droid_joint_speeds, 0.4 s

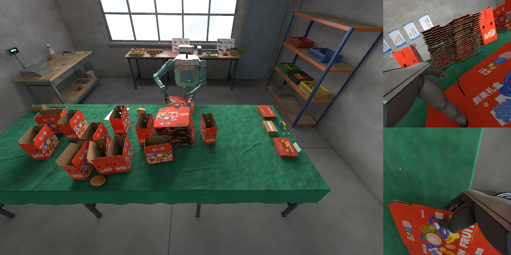R joints 53 47 -59 84 72 -49 151, 606 -221 70, 59 74 -31, -10 -32 -94, 5, tips 16 35 124, 21 55 125, 4 55 125. L joints 57 4 -52 51 6 -32 62, 709 32 54, 32 -32 -89, -95 -7 -32, 96, tips 15 12 123, 21 -105 124, 4 -106 126. Torso joints 286. Base. Camera 2488 98 1322, -74 0 -67, -2 100 1

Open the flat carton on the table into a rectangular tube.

[0.07, -0.12, 0.01, -0.21, 0.06, -0.04, -0.13, 1.00, 0.000, 0.000, 0.000, 0.000, 0.000, 0.000, 0.000, 0.000, 0.000, 0.12, -0.11, 0.00, -0.32, 0.06, 0.16, -0.06, 0.00, 0.000, 0.000, 0.000, 0.000, 0.000, 0.000, 0.000, 0.000, 0.000, 0.000, 0.000, 0.000, 0.000]
